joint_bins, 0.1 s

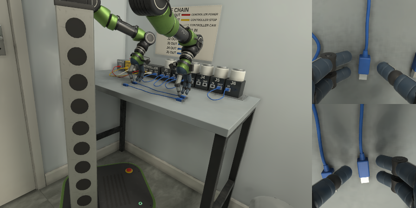R joints -30 -2 79 -4 -114 -2, 336 -93 851, 6 -3 -100, 85 53 3, 30, tips 0 -24 146, 12 23 147, -12 23 147. L joints 0 -28 99 18 -107 32, 181 196 851, -3 5 -100, -85 -52 0, 32, tips 0 26 146, 12 -24 147, -12 -24 147. Torso joints 828. Base. Camera -99 -835 1062, 36 88 -32, 93 -35 8

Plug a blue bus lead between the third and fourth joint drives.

128 129 125 128 130 128 34 128 130 128 128 127 128 128 127 128 128 129 126 128 129 128 51 128 128 128 128 128 128 128 129 128 128 128 128 128
